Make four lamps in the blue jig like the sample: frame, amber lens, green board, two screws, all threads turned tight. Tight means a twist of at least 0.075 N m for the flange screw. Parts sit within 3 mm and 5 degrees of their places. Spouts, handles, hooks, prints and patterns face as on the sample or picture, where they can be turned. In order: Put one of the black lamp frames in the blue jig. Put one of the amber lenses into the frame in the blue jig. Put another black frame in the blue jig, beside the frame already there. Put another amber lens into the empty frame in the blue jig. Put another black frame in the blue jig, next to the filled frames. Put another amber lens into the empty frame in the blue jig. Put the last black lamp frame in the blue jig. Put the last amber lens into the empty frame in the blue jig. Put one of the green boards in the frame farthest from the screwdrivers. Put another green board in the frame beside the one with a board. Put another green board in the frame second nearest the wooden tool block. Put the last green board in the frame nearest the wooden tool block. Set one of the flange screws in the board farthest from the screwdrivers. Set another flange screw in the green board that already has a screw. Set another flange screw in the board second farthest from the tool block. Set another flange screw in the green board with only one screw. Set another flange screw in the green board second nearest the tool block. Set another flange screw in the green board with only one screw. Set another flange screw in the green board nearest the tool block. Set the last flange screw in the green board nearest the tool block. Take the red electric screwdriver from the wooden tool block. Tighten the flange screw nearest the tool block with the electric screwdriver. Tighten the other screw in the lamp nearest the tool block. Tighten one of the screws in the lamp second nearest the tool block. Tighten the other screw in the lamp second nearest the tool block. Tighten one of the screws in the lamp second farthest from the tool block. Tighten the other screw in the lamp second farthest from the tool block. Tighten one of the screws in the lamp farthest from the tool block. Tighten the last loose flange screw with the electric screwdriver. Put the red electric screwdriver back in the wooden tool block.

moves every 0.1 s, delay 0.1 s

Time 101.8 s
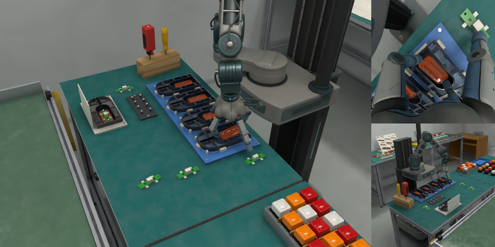C538 R541707503508599513413513453077t500453657i613500647m500549658r388500647e539589541

Ri504500497r496500497
Rt500499500
hold
hold
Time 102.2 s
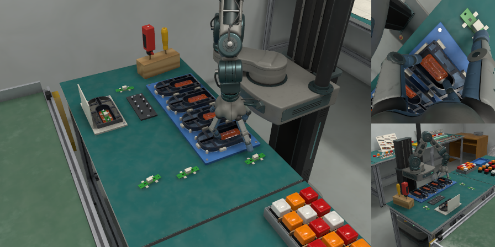C538 R541707503508599513413513453078t500452657i616500645m500549658r385500645e539589542

Rt500499500r499500500
hold
Rt500498500
Rt500499500
Ri504500497r496500497
Ri506500495r494500495
R500498500i506500495r494500495
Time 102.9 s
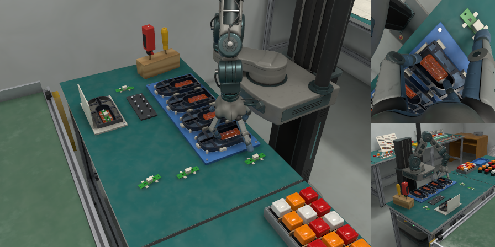C538 R541707503508599513413513453080t500450657i617500644m500549658r383500644e539589542

R500495500i504500496r496500496
R500490500
R500486500i502500498r498500498
R500488501
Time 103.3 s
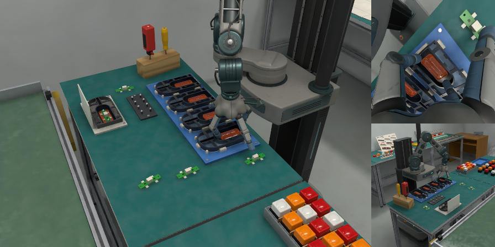C538 R541705503508599513413513453080t500450657i623500639m500549658r377500639e540588543

R500493500
R500497500
hold
hold
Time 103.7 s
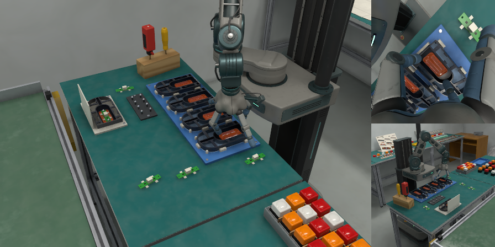C538 R541702503508599513413513453080t500450657i624500638m500549658r376500638e540586545

hold
B497500500
B489500500
B483500500
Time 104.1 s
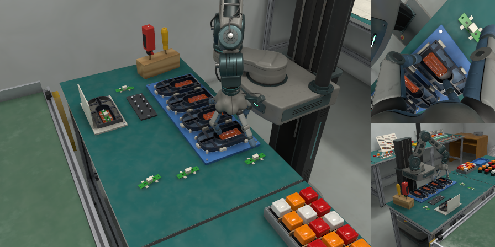C538 R542702503508599513413513453080t500450657i624500638m500549658r376500638e540586546

B486500500
hold
hold
hold
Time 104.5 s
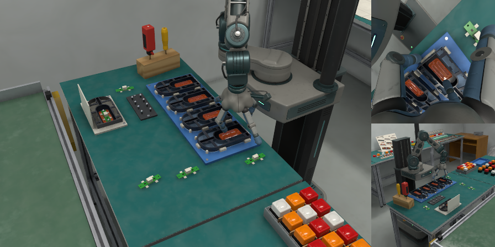C538 R546702506508599513413513453080t500450657i624500638m500549658r376500638e545586548

hold
R501499501493500504500
R500499501486500508500
R501499502489500506500
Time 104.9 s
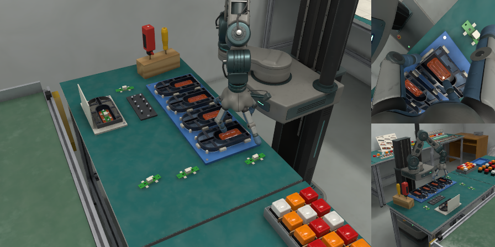C538 R546702505504600507412507452080t500450657i624500638m500549658r376500638e546586550

R500499501
hold
R500500500
hold
